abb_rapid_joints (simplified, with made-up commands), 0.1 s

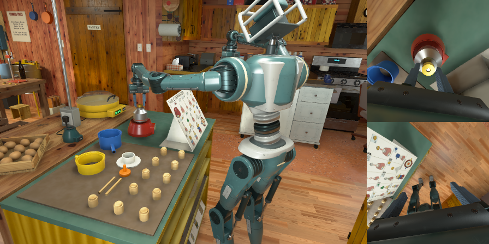R joints 119 37 -93 106 -63 98 -110, 395 -131 376, 0 0 -100, 0 -100 0, 110. L joints 79 38 -67 49 -107 97 -5, 596 382 184, -2 0 -100, -23 -97 1, 40. Torso joints 483. Base. Camera -599 882 566, 77 -53 -36, -56 -83 3
T_ROB_R: MoveAbsJ [119.5,37.5,-93.1,105.8,-63.3,97.8,-110.5], v10, fine, tool0;
T_ROB_R: g_MoveTo 110.0;
T_ROB_L: MoveAbsJ [78.9,38.4,-67.4,49.3,-106.6,97.0,-5.0], v10, fine, tool0;
T_ROB_L: g_MoveTo 39.7;
Set_torso [483.2];
Set_base [0.0,0.0,0.0];

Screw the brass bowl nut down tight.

T_ROB_L: MoveAbsJ [78.3,38.4,-66.0,49.8,-107.6,97.5,23.2], v60, fine, tool0;
Set_base [-0.1,0.0,0.0];
